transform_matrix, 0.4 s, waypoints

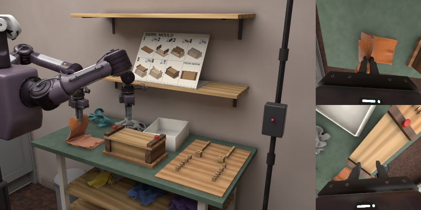R 500 -310 1068, 0 1 -100, -70 -72 0, 45. L 492 23 998, 0 4 -100, 0 -100 -4, 8. Base. Camera -702 -1145 1588, 84 46 -30, 48 -88 0
right matrix: 0.715 -0.699 -0.003 0.500 -0.699 -0.715 0.005 -0.310 -0.006 -0.002 -1.000 1.068; gripper: 0.045
left matrix: 1.000 0.005 0.000 0.492 0.005 -0.999 0.045 0.023 0.000 -0.045 -0.999 0.998; gripper: 0.008
base: 0.000 0.000 0.000

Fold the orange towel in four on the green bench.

left matrix: 1.000 0.010 0.002 0.492 0.010 -1.000 0.025 -0.014 0.002 -0.025 -1.000 0.979; gripper: 0.005
base: 0.000 0.001 0.000
